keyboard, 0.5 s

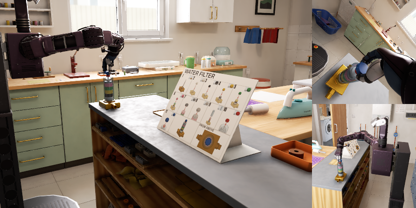R -274 214 1634, -1 100 -1, -57 0 82, 30, tips 12 18 104, 20 60 105, 6 61 105, -8 34 51, -17 33 46. Base. Camera 419, 0 24 97, 100 1 0

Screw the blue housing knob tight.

> e48 x15 thumb 1 1 -1 ring 0 0 -2 little -1 0 -3
